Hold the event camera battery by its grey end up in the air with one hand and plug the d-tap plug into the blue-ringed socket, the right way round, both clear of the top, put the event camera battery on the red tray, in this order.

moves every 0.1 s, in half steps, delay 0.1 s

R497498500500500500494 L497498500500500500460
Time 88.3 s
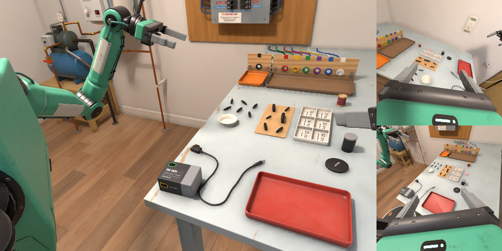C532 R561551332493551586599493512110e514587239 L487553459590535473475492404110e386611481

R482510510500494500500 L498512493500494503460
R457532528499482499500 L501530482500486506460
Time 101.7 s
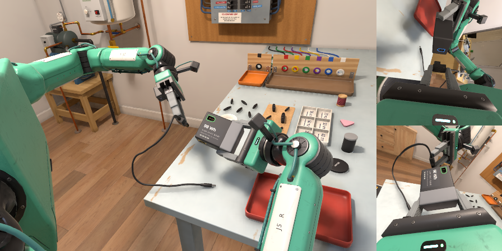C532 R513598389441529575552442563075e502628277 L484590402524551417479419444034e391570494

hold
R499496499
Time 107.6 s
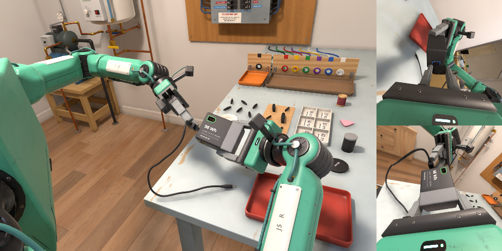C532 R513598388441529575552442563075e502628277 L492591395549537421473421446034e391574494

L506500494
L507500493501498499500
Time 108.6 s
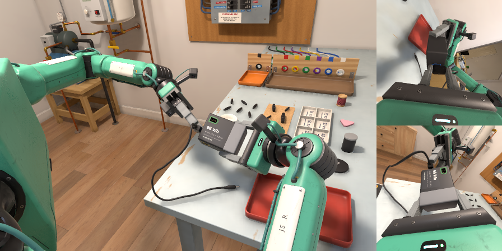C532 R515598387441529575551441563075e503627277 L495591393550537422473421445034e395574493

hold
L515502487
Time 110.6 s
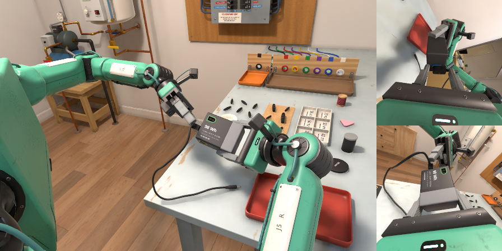C532 R513598388441529575552442563075e502628277 L495592394548535420470420447050e394577493

R500494497 L467488523501500499512
R505490489497510506500 L457486534
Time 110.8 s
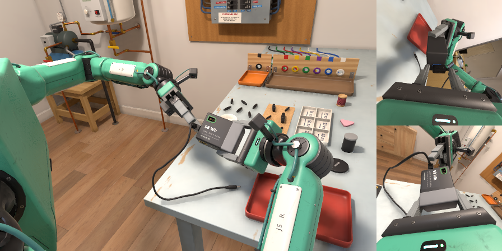C532 R513598388441529575552442563075e502628277 L493591395548535420470420447050e392577493

R515486481493522510500 L454486542
R522484474492528514500 L449490548
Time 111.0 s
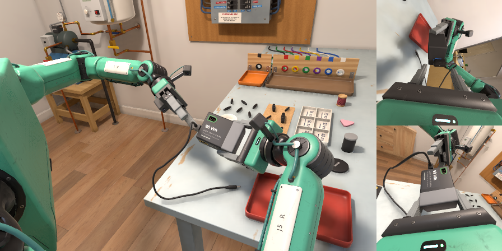C532 R514598388442529577554443562075e502628276 L489590399549535420470421447062e386576494

R523482473492530514500 L446494554
R525482471492532514500 L446496554e424484502
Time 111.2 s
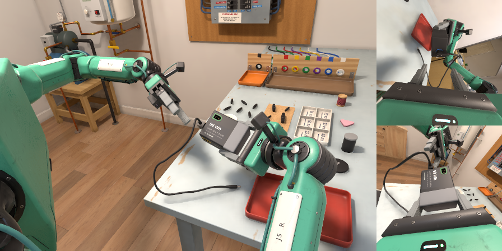C532 R516596385450529581563448557075e501628271 L484589404549535420470421447062e378576495

R526482470490532516500 L453498546
R526482470490532516500 L472498526
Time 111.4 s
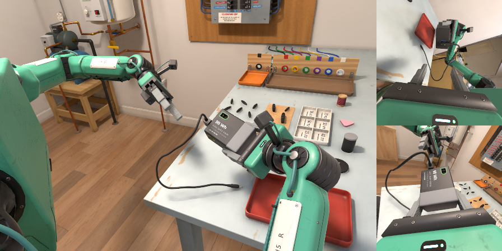C532 R519595382458529586572453551075e501627266 L478589410549535420470421447062e368574495

R526482470490532516500
R528482468490532516500e495490462
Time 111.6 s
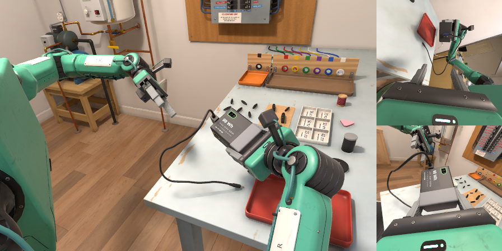C532 R522593379468531589581460543075e500626261 L474588414549535420470421447062e363573495

R527482465490534516500e496488463
R526482467490534516500e498484465
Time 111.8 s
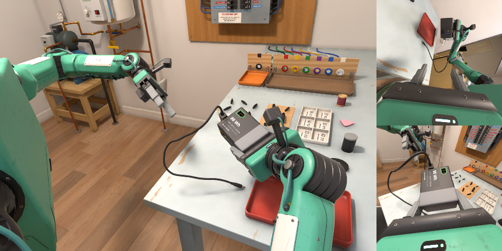C532 R526592376477533592588466534075e500624256 L475589414549535420470421447062e363573495

R526482467490532516500e501482467
R526484467490532516500e504480470
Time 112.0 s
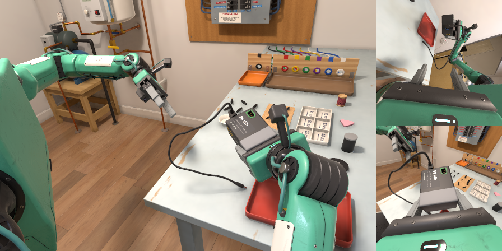C532 R529590372487536593593473523075e500623252 L475589413549535420470421447062e363573495

R526484467492532514500e504480473
R526482467490534513500e505480477
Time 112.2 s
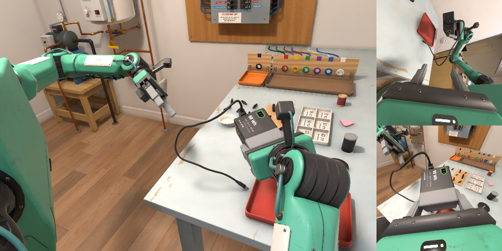C532 R532589369496539592597479512075e500620248 L475589413549535420470421447062e363573495

R525482465489534514500
R525482465490532516500
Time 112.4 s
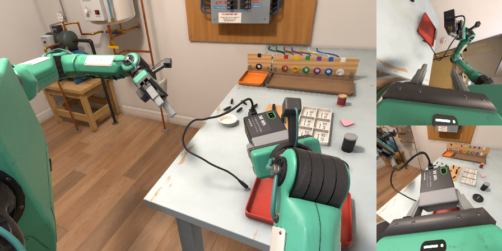C532 R535588365506543590599485500075e500618245 L475589413549535420470421447062e364573495

R526486464492532514500
R525494465492532514500
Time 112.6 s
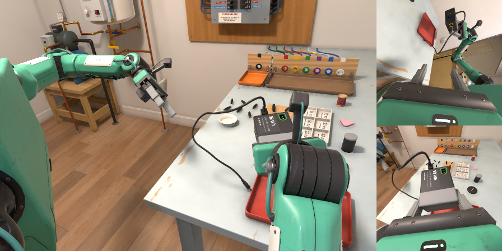C532 R538586361515547587599491488075e501615243 L475589413549535420470421447062e364573495

R523506467490532513500
R521542473492526512500
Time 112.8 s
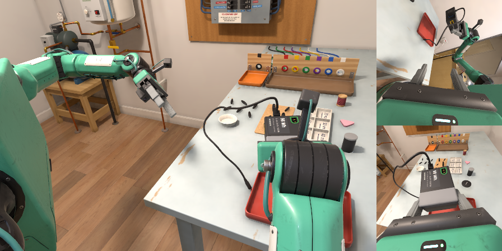C532 R541586358523551583597495476075e502613242 L475589413549535420470421447062e364573495

R518578481495518509500
R511596491499510504500
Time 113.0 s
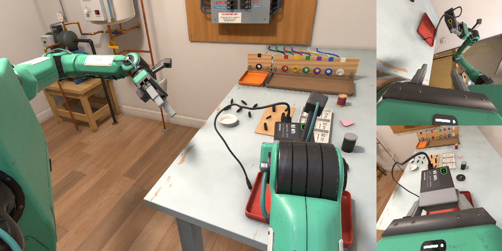C532 R543590355529555578594499466075e501613240 L475589413549535420470421447062e364573495

R506594497
R503586500
